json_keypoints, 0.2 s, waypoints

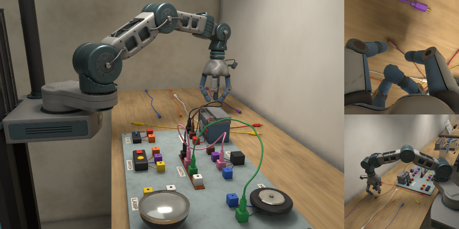R 622 115 917, -5 -10 -99, -39 -92 11, 9, tips 0 -51 157, 22 0 158, 0 -23 109, -23 0 157. Base. Camera 251 -1026 1247, 16 93 -32, 99 -17 1
{"arm": {"points": [627.8, 127.0, 1036.0, 627.7, 128.7, 915.1, 616.5, 102.0, 918.3], "thumb": [0.0, -51.2, 157.4], "index": [22.2, 0.0, 157.6], "middle": [0.0, -23.0, 109.4], "ring": [-22.7, 0.0, 157.1]}, "base": [0.0, 0.0, 0.000]}

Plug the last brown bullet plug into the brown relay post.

{"arm": {"points": [628.8, 126.8, 1012.9, 628.8, 128.7, 892.0, 617.5, 101.8, 895.2], "thumb": [0.0, -52.0, 156.8], "index": [22.6, 0.0, 156.9], "middle": [0.0, -23.2, 109.8], "ring": [-22.6, 0.0, 157.1]}}
